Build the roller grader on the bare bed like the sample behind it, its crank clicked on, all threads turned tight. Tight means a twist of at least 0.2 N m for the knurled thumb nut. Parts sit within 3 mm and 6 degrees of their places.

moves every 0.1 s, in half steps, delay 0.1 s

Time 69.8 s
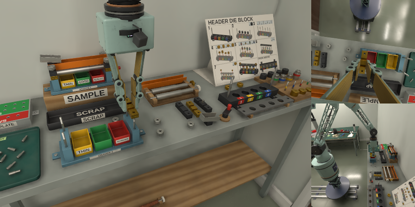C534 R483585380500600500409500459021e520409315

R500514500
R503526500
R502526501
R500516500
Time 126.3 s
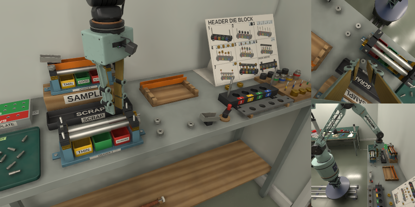C534 R469597395500600499442499419029e510425328

hold
R498520499501500498508
R498540499
R497550500500500500500
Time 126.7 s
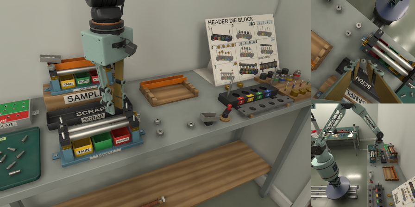C534 R469598395500600500442500419029e509425328

R500544500
R500532500
R500522500
R500510500
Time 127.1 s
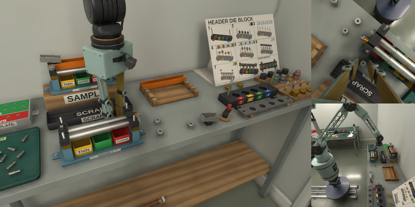C534 R469608395500600500442500419037e506431333

hold
hold
R500500500
R500500500500500500478
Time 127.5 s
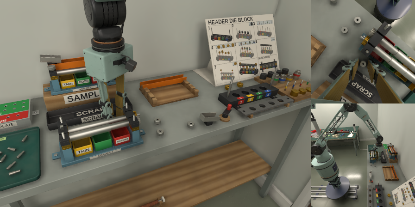C534 R469609395500600500442500419037e506431333

R500500500
hold
hold
hold
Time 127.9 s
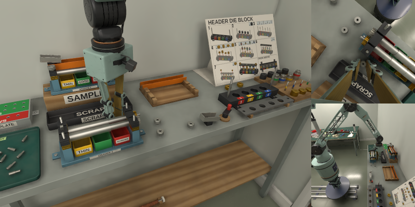C534 R469609395500600500442500419023e506431333

hold
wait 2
R500470500
R501436498500498500500
R505408494500490500500
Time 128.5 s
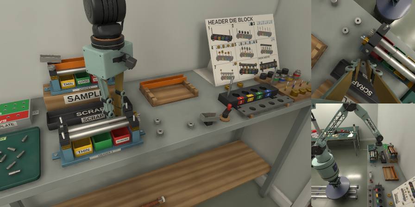C534 R469605395500600500442500418023e507430332

R509404489498478499500
R517416478498460499500
R522436469498444499500
R527456463498432499500
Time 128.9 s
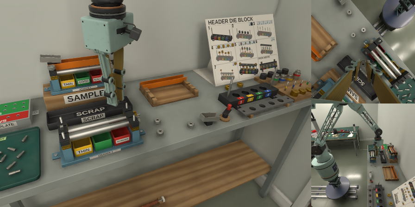C534 R472586391499600501463501407023e513417322

R529468459497428498500
R532472459497426498500
R532472459497426498500
R532472459497426498500
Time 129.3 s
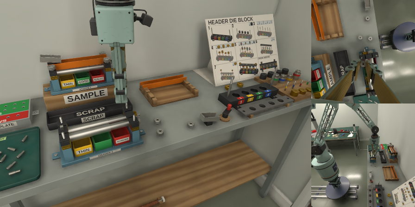C534 R478578383499600501517501402023e519408313

R528474461498428499500
R526478464498434499500
R523480470497444498500
R519486476497456498500
